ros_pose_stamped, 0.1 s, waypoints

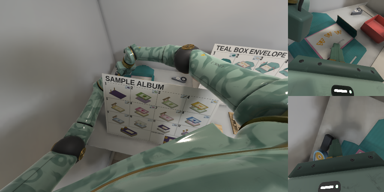R 655 -61 17, 27 38 -88, 18 -92 -34, 0. L 535 -124 19, 15 -84 -52, -98 -18 0, 0. Base. Camera 134 -24 543, 50 -19 -85, -36 -93 0
right_pose: {position: {x: 0.6546, y: -0.0608, z: 0.0167}, orientation: {x: -0.969, y: -0.063, z: -0.151, w: 0.187}}
right_gripper: {position: 0.0000}
left_pose: {position: {x: 0.5347, y: -0.1238, z: 0.0191}, orientation: {x: 0.670, y: -0.559, z: 0.376, w: 0.313}}
left_gripper: {position: 0.0000}
base: {forward: 0.0000, left: 0.0000, turn_left: 0.000}

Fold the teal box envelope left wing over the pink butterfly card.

right_pose: {position: {x: 0.6550, y: -0.0652, z: 0.0165}, orientation: {x: -0.969, y: -0.062, z: -0.150, w: 0.186}}
left_pose: {position: {x: 0.5330, y: -0.1226, z: 0.0054}, orientation: {x: 0.677, y: -0.562, z: 0.363, w: 0.306}}
base: {forward: 0.0001, left: 0.0000, turn_left: 0.001}
